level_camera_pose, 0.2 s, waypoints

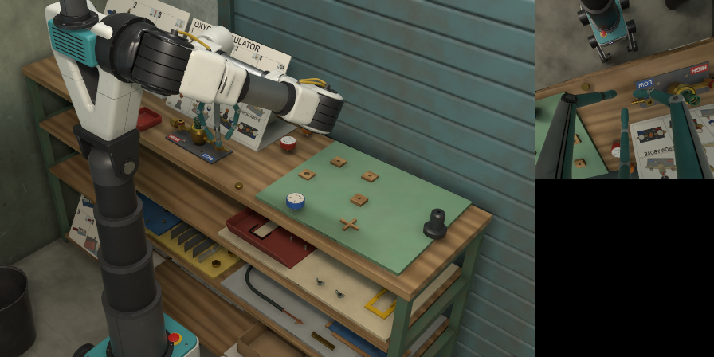R -132 1019 1592, 0 100 1, -2 -1 100, 36, tips 0 -24 199, 21 12 200, -21 12 199. Base. Camera 1971, 0 59 81, 100 -1 0
R467755648500600501498499600036t500500500i500500500m500500500 B500500500

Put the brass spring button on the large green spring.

R475758633500600500498500600036
